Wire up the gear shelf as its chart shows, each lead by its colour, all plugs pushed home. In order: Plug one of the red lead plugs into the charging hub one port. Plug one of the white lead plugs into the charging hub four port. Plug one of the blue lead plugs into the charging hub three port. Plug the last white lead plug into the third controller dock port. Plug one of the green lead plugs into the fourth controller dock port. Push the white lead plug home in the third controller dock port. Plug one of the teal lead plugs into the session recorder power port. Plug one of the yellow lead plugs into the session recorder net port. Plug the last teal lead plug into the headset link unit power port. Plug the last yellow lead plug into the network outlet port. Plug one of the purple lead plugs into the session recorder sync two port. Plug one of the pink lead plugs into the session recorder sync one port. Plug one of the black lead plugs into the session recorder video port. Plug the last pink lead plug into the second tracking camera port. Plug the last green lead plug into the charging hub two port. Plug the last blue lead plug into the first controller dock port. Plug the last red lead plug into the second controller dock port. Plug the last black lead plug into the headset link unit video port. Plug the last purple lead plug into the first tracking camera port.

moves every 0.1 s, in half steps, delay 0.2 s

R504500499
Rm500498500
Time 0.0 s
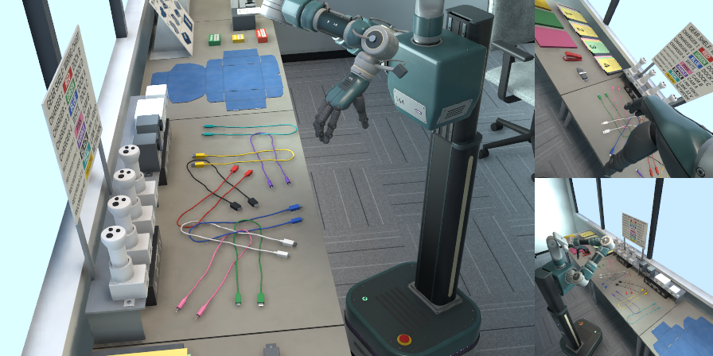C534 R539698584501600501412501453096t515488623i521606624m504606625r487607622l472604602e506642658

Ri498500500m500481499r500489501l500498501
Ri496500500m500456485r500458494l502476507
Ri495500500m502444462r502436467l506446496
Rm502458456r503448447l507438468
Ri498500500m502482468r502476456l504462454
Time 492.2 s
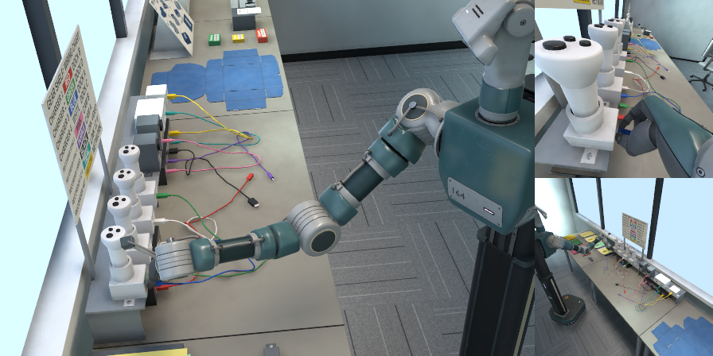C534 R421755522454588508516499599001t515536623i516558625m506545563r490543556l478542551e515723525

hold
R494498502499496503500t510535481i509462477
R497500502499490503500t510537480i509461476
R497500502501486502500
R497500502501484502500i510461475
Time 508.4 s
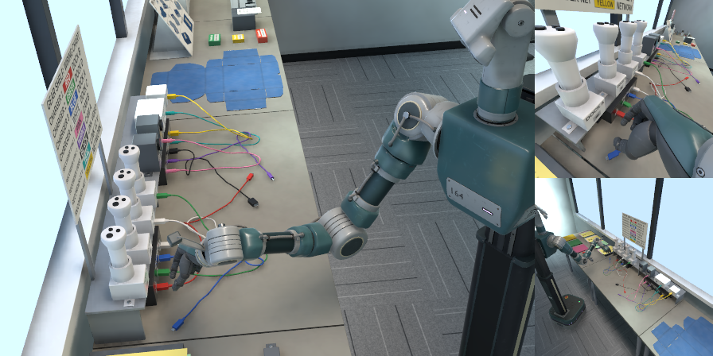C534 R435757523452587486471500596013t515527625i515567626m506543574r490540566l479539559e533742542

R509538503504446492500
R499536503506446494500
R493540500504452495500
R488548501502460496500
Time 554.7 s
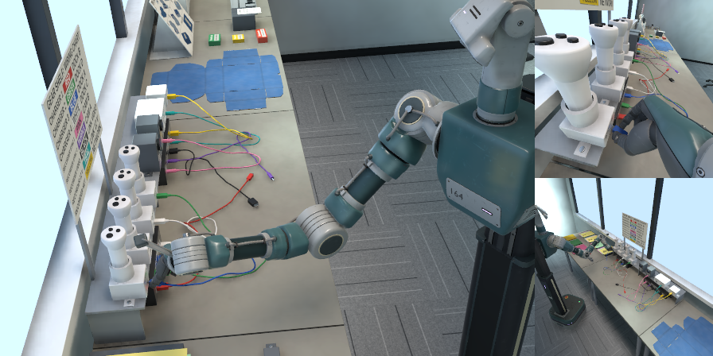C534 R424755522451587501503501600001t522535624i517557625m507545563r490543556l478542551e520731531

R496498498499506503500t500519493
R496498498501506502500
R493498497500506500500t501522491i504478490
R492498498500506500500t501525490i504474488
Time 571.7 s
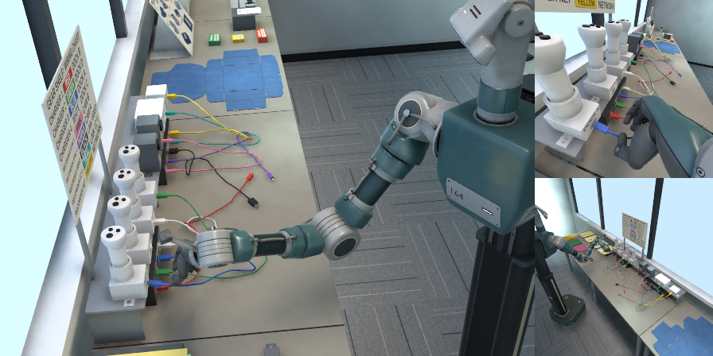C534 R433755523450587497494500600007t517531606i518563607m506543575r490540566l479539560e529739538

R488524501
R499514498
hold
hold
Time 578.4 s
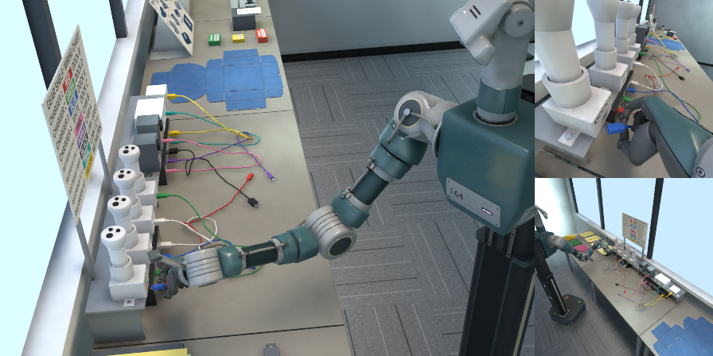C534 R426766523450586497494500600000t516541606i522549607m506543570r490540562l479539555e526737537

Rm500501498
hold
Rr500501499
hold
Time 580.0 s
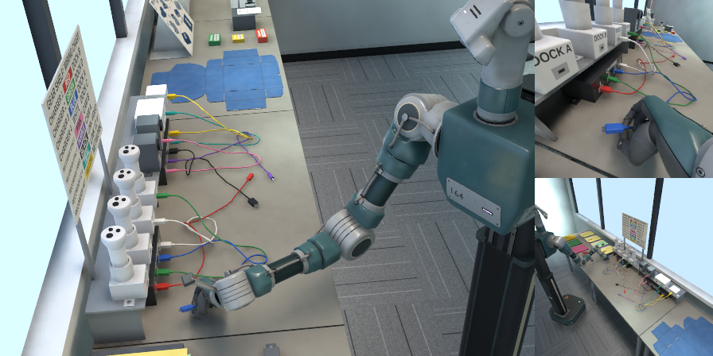C534 R442786524450586497494500600000t517540607i519550608m506544566r490542558l478541553e539745544

R512512499l500500499
Rm500501499r500501499
hold
hold
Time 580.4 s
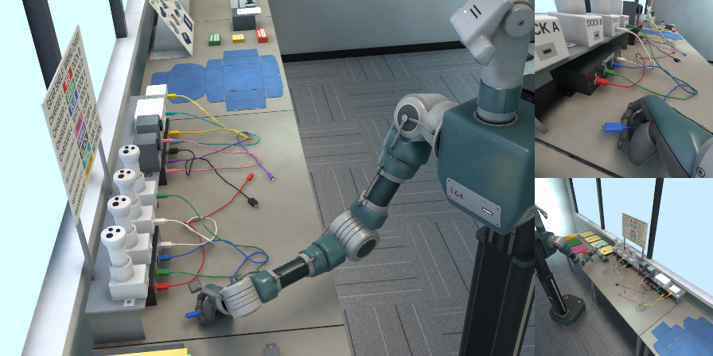C534 R445790524450586497493500600000t516541606i520550608m506544564r490542557l478542551e541746544

hold
R503500501t502504497i501497497m500499501r500499501l500500501
Rt502495500i499508499m500498504r500498503l500500503
R503500501t501486500i498517500m500497508r500496507l501499505
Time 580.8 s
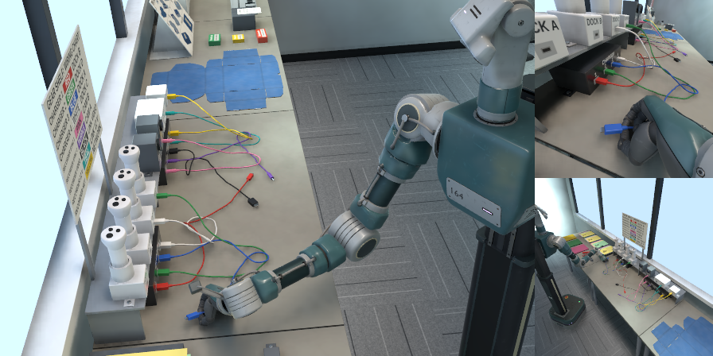C534 R445791524450587497493500600000t516541607i519550608m506545563r490543556l478542551e541746544

Rt500485501i497517500m500501508r500498508l501498507
Rt500489501i498511501m500500506
Rt500496500m500501504r500501503l501499503
Ri500501500r500500502
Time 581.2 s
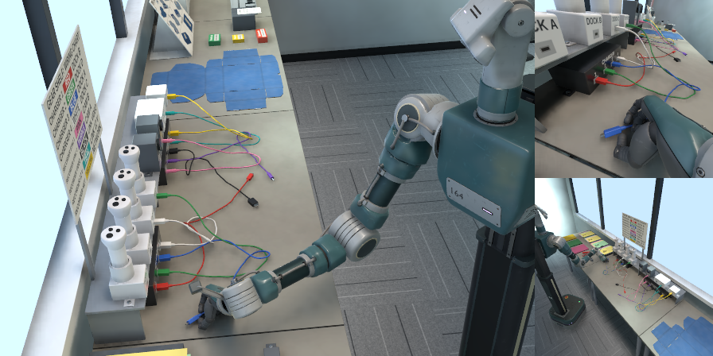C534 R445791524450587497493500600012t517528607i517566607m506544571r490540564l478540557e541746544

R502494499r500500501l500500501
R502488499501496502500
R502482499501480502500
R502478496500464500500
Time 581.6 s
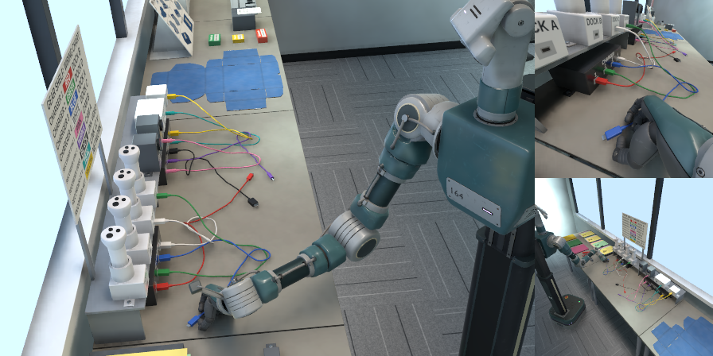C534 R445790524450587497493500600015t517526607i517568608m506544574r490540566l479539559e541746544

R502472496500456500500
R501470494500456500500e508498562
R502480496500472500500
hold
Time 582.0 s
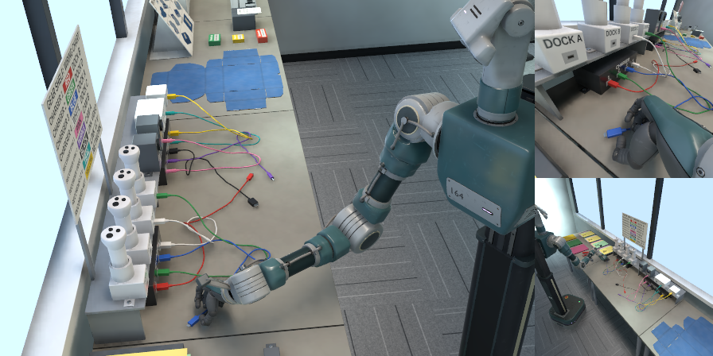C534 R445786523452587484467499594015t517526607i517568608m506544574r490540566l478539560e544748553

hold
hold
R502480506502482496500
R503460512506462494500
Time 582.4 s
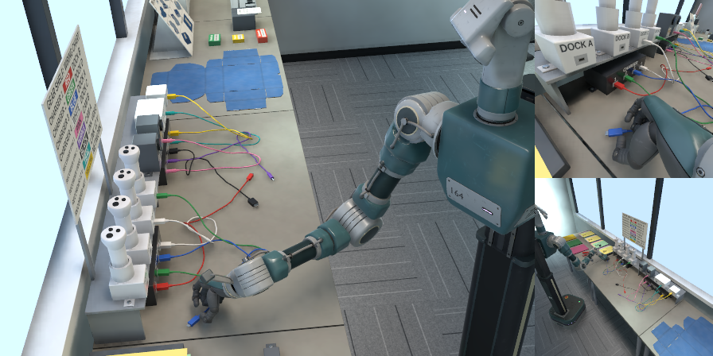C534 R445784522454587480459499591015t517526607i517568608m506544574r490540566l478539560e545747558

R506450516506454494500
R507456510504456492500e490476572
R505472504504472495500
R503488501
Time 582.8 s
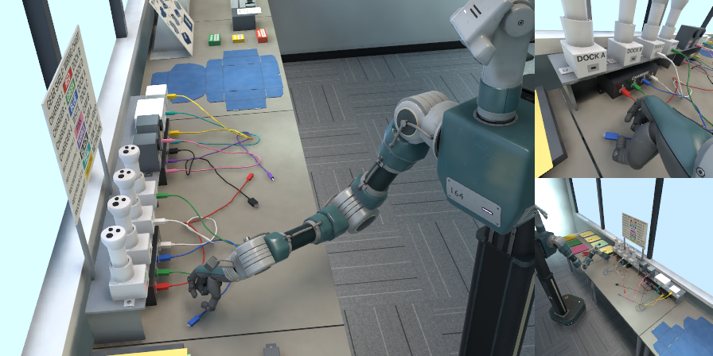C534 R446776524464589472437499578015t517526607i517568608m506544574r490540566l478539560e544745568

hold
hold
hold
hold
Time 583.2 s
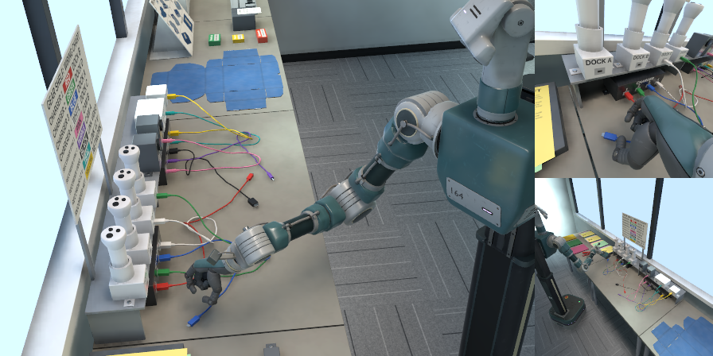C534 R446774524468590471431499572015t517526607i517568608m506544574r490540566l478539560e543743573

R501500502
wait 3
Rt500499501i499501502
Rt501494509i498509511
Rt501481516i497522517
Rt501469515i499530513
Rt498469507i500523505
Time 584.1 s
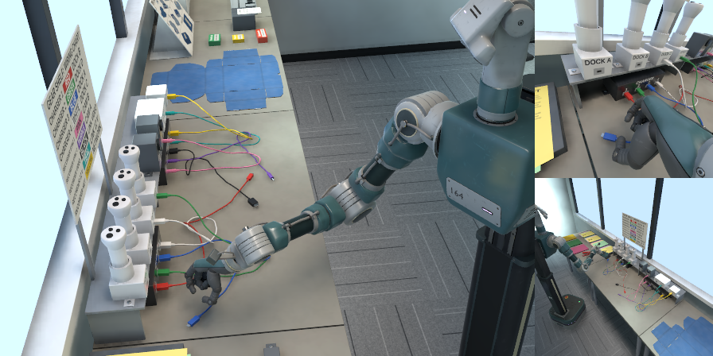C534 R446774525468590471431499572018t517524609i516571612m506544574r490540566l478539560e543743573

Ri501515499
Rt497491499
hold
hold
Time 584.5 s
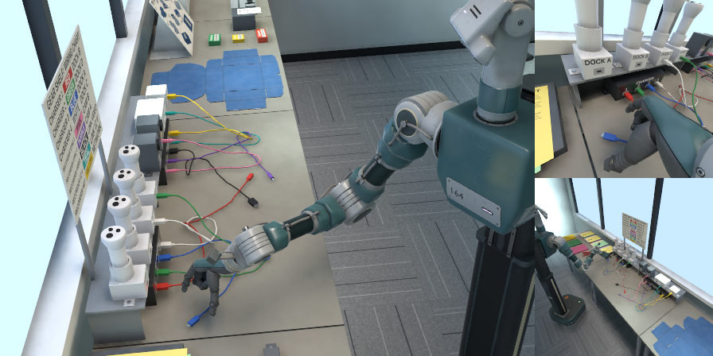C534 R446774525468590471431499572068t517491623i515602624m506544574r490540566l478539560e543743573

R501498502500498500500t500507502i500492502
R501498502498494501500t500512502i500486502
R501496502498494501500t500515501i500483501
R502496499498494501500t500512500i500487500
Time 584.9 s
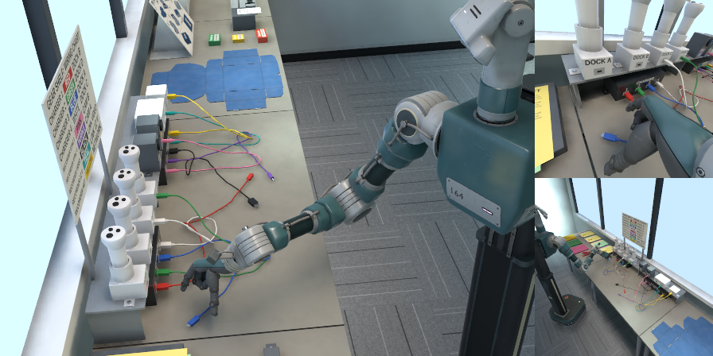C534 R446774525468590470430499572067t515491624i515601625m506544574r490540566l478539560e543743574

R502494499500494500500t500509499i500489500
R500494500500494500500t500510500i500487500
R500492500t500513500i500488500
R502492499498496501500t500512500i500488500
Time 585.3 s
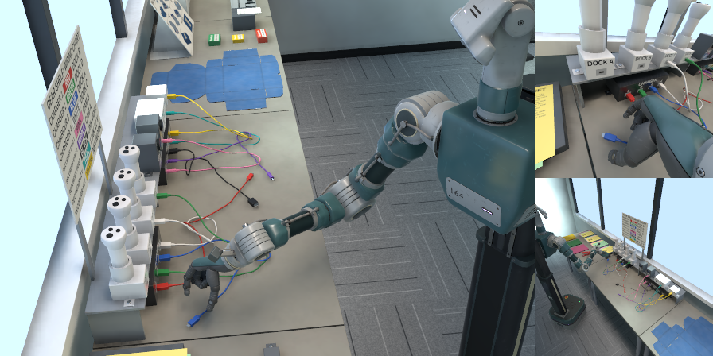C534 R446774525469590468427500568042t515506624i515583625m506544574r490540566l478539560e543742576

R502496499499494503500t500510500i500495500
R501500502t500509500i500495500
R501506502500498500500t500499500
R502508499500498500500t501503499i501492499m500500499r500500499l501500499
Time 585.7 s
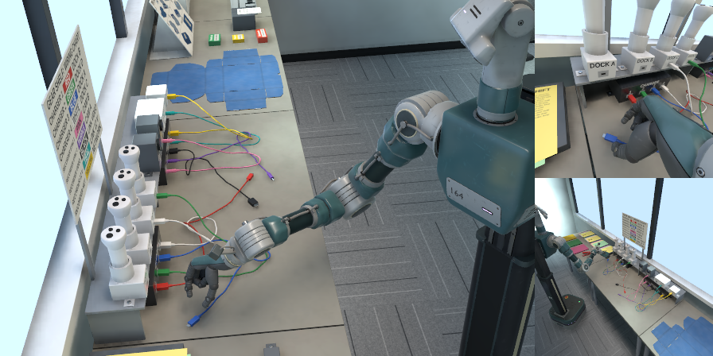C534 R445773525470589466425499566023t515520625i515571625m507544574r490540566l478539560e543741577

R502510499t500503500i500498500m499500500r501500500l501500500
R503510501t500504500i500498500r500501500
R503518501t500508499i500495499m500500499r500500498l500500499
R502526499t500502500i500501500m500500501r499500500l500499500
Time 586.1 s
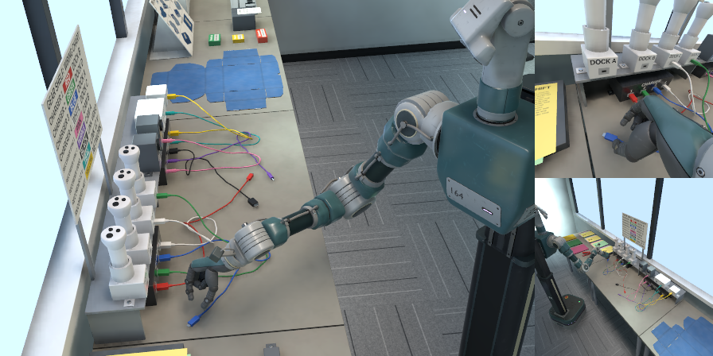C534 R445775525470589466424499565016t515524624i516566625m506544574r490540566l479539559e544741577

R502520499500498500500i499502500
R503510501m500500501r500500501l500500501
hold
hold
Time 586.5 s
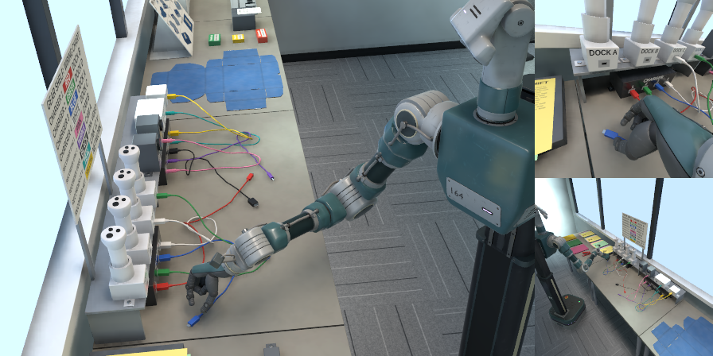C534 R445779525471589466423499564013t515527624i515567625m506544574r490540566l479539559e544742577

R503498498
hold
hold
hold
hold
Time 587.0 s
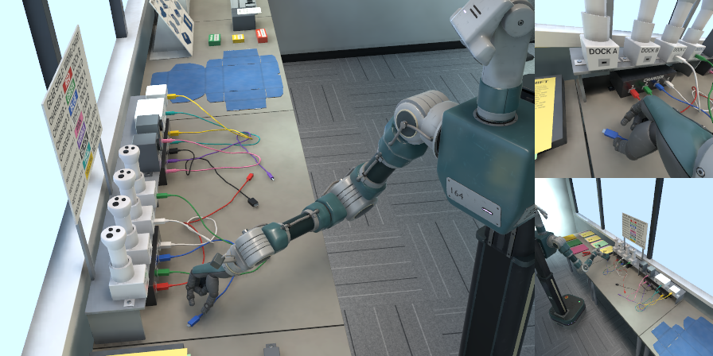C534 R445780525471589466423499564014t515526624i515567625m506544574r490540566l479539560e545742577

R502496499
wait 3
R496508493503500498500
R489518488504500495500
R489526488
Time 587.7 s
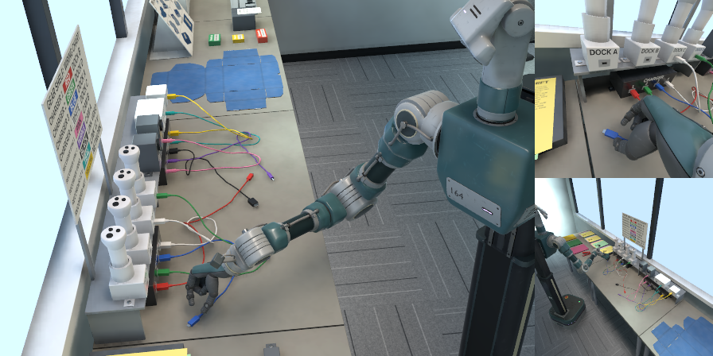C534 R445779525471589466423499564014t515526624i515567625m506544574r490540566l479539560e545742577

R494528492502500499500e491500489
R498524497
R499516498
R502508499
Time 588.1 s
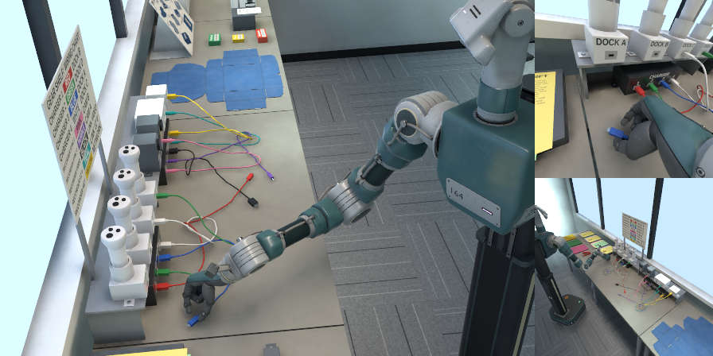C534 R443785523473591468423500564014t515526624i515567625m506544574r490540566l479539560e542742573

hold
hold
Rt500505500i500496500
hold
R502502499
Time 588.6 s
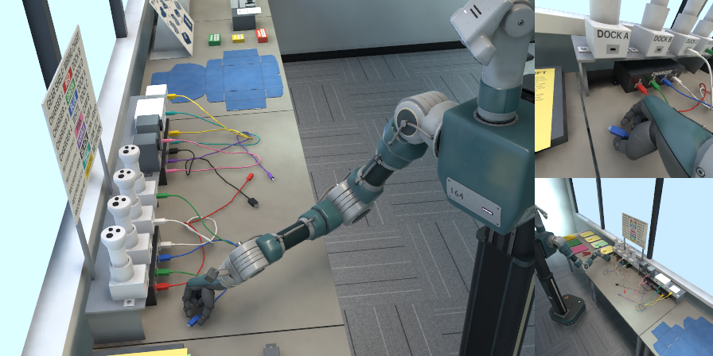C534 R443787522473591468423500564014t515527624i515567625m506544574r490540566l479539560e542743572

Rt499505500i500496500
Ri500496500
Rt499505500i500496500
Rt499506499i500495500
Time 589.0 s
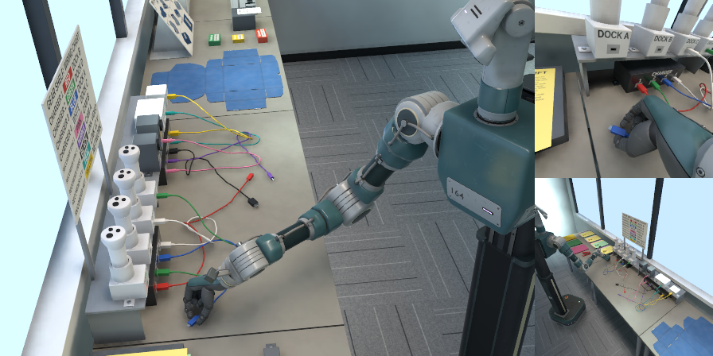C534 R443787522473591468423500564007t516531625i515562625m506544574r490540566l479539560e542743572

R501502502t499506499
Rt499504499i500497499
Rt500511497i502491497m500500498r500500498l500500498
Rt501518494i503485494m500500497r500500497l501500497
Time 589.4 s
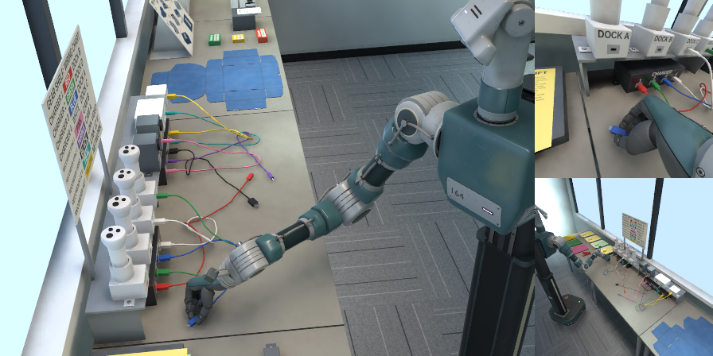C534 R443787522473591468423500564003t516533625i516559626m506544574r490540566l479539560e542743572

Rt501520493i503483493m500500497
R503500501t501520493i503482493m500500497r500500497l501501497
R503496501m500500497r500500497
R503490501m500500497l500500498
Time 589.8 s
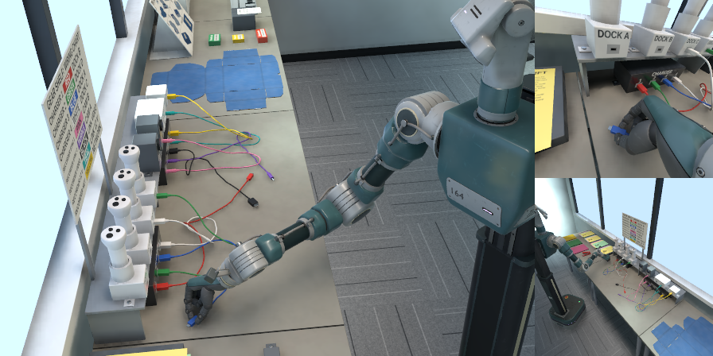C534 R443787522473591468423500564001t516535625i516558625m506544571r490540563l479539557e542743572

R503480501t501515495i501486495m500500497r500500497l500500498
R503474501t501509497i500492497m500500497l500500498
R503460501m500500497r500501497l500501498
R502446499m500500497l500501498
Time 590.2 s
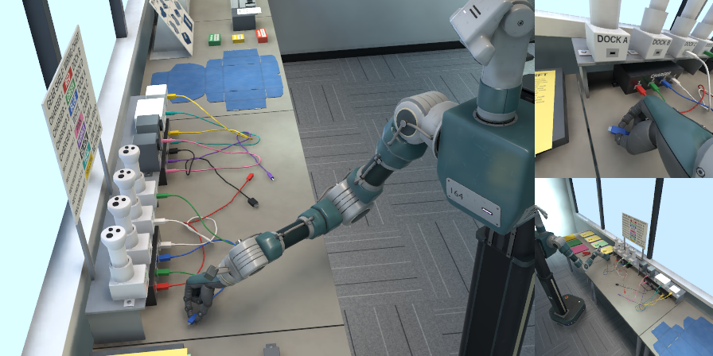C534 R443785522473591468423500564001t515535624i517559626m506544568r490540560l479540554e542742573

R502448499m500500497
R502464499t502509498m500501498r500501499
R502480499
hold
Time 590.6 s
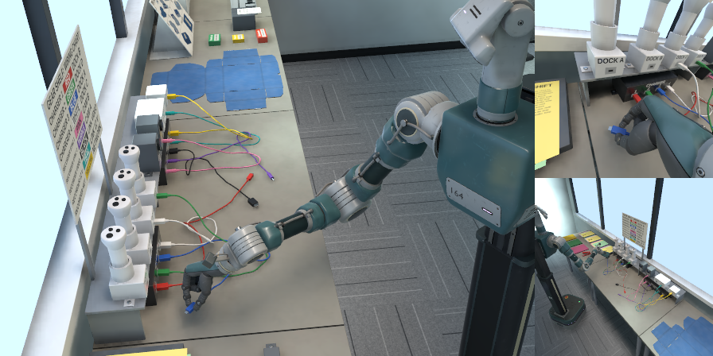C534 R443775522473591468423500564002t515535624i516559625m506544564r490541557l478541552e540741574

Rr499501499l500501499
hold
hold
R502476499500506500500e490494499
R500446500498516501500e483494489
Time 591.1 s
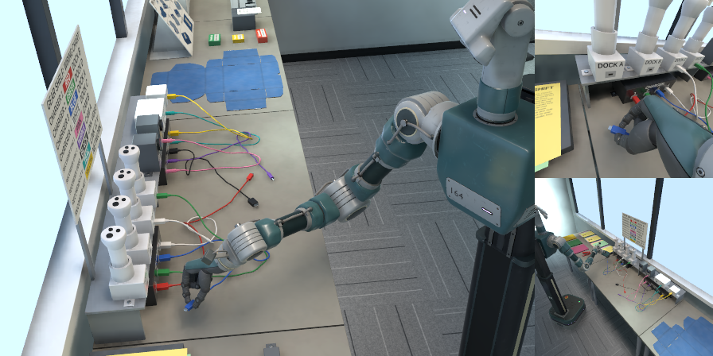C534 R443774522473591468423500564002t516535625i516559625m506545563r490542556l478542551e540741574

R496444501498530504500e481500467
R494462499498544504500t502510497i501490497r500501500e482508445
R492472498496550505500t502512496i501489496e479508432
R492472498496552505500t502514495i501487495e476502432
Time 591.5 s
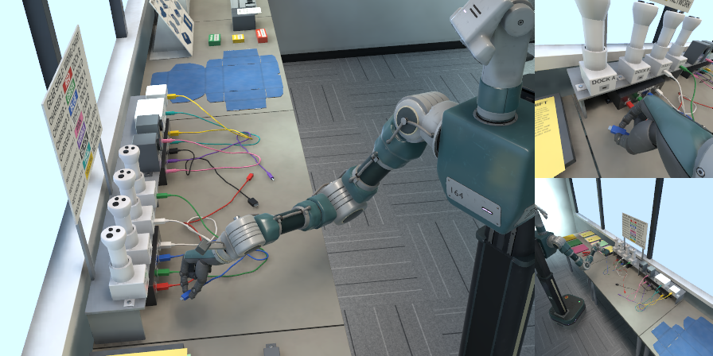C534 R441765523467590472435500576002t516535625i516559625m506545563r490542556l478542551e537741571

R493472500498552504500t501509497i501491497m500500499
R494470499499552506500
R492474498499548506500t501508498
R487478499499542506500t502511497i502490497
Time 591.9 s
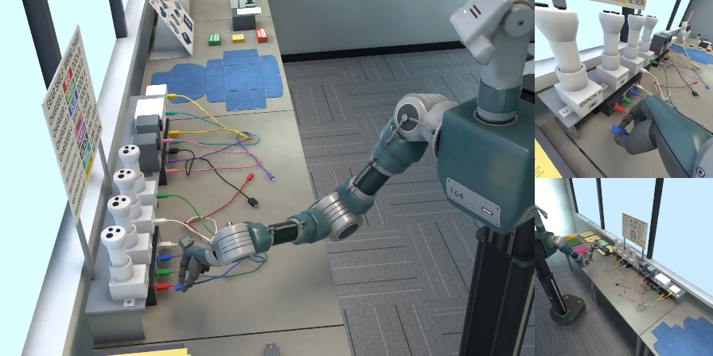C534 R439759523455588485468500595002t516535624i516559625m506545563r490543556l478542551e533741557

R476484499499528503500t501509498i501491498
R467492498501516502500
R473498499i501491497
R484500498
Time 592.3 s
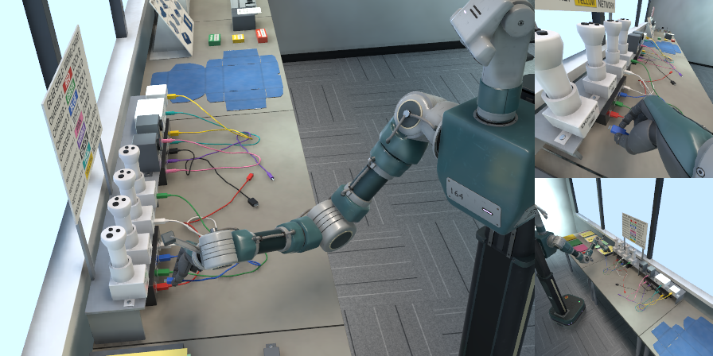C534 R434755523450587497494500600002t516535625i516559626m506545562r490543556l478542551e527738544

hold
hold
hold
R487500494499510498500
R474500491499520496500
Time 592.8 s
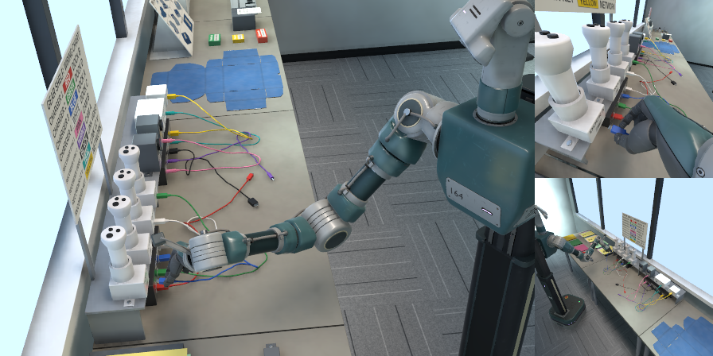C534 R430755523450586498495500600002t516535625i516559625m506545562r490543556l478542551e524736542

R476498489499516496500t501510497i501490497
R487498494501508497500t501509497i501491497
R496496498500504500500
R500496500
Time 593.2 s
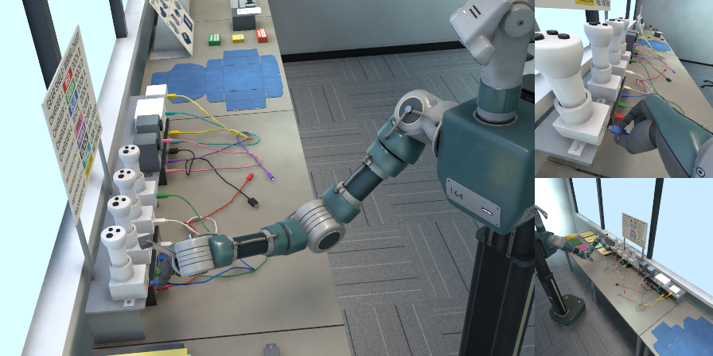C534 R426756522452588503505500600002t516535625i516559625m506545562r490543556l478542551e519731536

hold
hold
hold
R504496499
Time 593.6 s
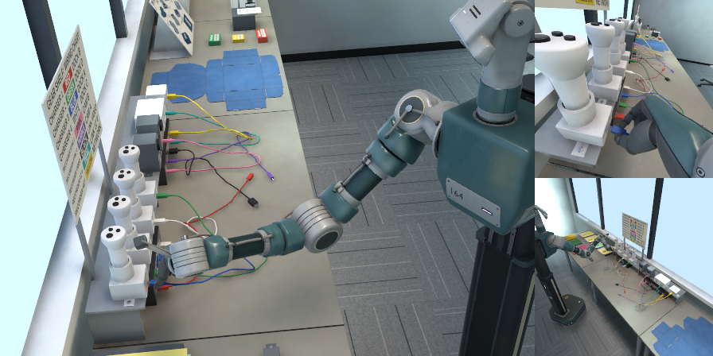C534 R425755522452588503507500600002t516535625i516559625m506545562r490543556l478542551e518729534

hold
hold
R500498500
R497498499
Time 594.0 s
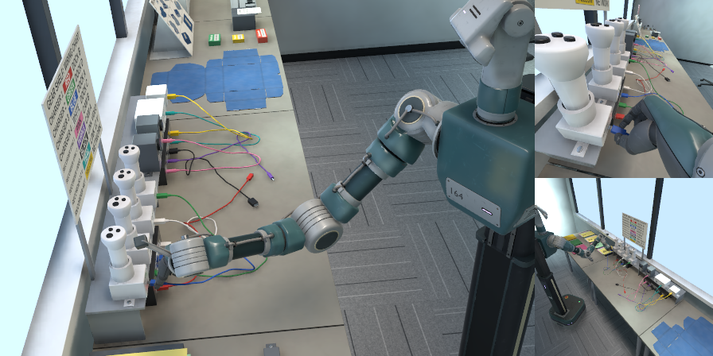C534 R425755522452588503507500600002t516535625i516559625m506545562r490543556l478542551e518730534

R494496499
R494498499
R494498499t502510497i502489496
R494500499t503512496i502487495
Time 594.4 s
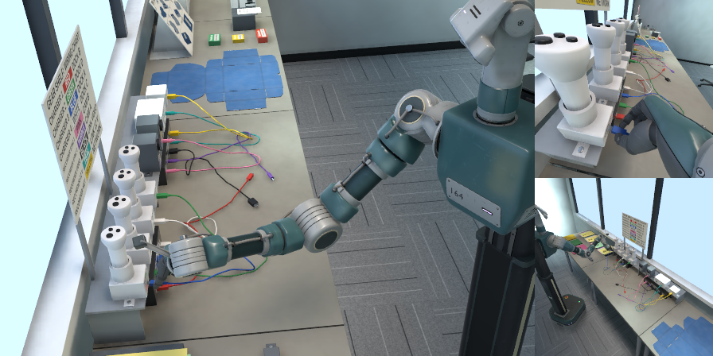C534 R425755522452588503507500600002t515535625i516559625m506545562r490543556l478542551e518729534

Rt504514496i503485495
Rt505515495i503483494
R497498499t505517494i503482493
Rt505517494i503480492
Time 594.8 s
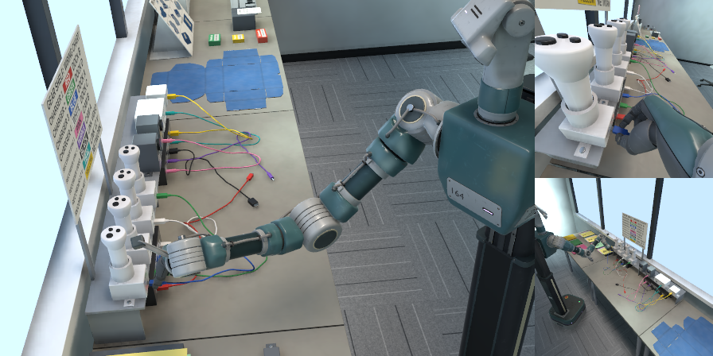C534 R424755522452588504507500600002t514535624i516559625m506545562r490543556l478542551e517728534

hold
Ri503481493
Rt505521492i504477490m500500501
R496498501t507532485i507467483
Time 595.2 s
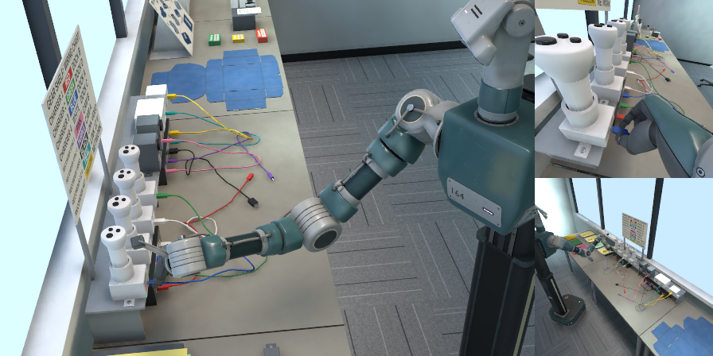C534 R424755522453588503507500600001t514536624i516559625m506545562r490543556l478542551e517728534

R493498500t507533484i507466481
R492498498i505465480
R492498498t510533484
hold
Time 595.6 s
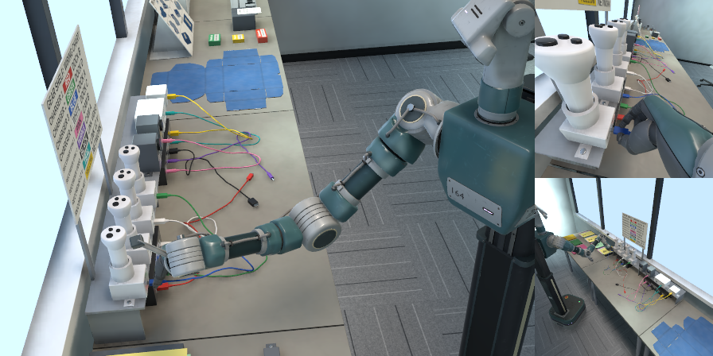C534 R423755522453588504507500600000t512537624i516559625m506545563r490543556l478542551e517728533

R492500498500502500500
Rt512532484m500500499
R493500497499502503500
R494500499499500503500t513532484i507466482r500500499
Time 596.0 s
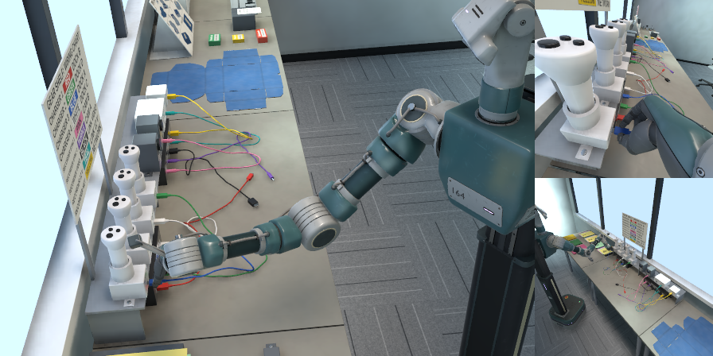C534 R423755522453588504508499600000t511537624i516559625m506545563r490543556l478542551e516727533

hold
hold
R493500497
Rt514532484
hold
